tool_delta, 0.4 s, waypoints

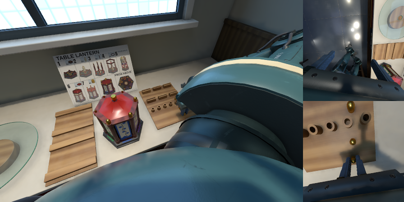R 188 560 419, 0 100 0, 91 0 41, 16. L -421 172 -153, 1 100 0, -6 0 100, 110. Base. Head -49 48. Camera 1372, 0 74 67, 100 0 0

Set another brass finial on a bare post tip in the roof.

R518471435501499495484 L500500500 B500500500 E500500
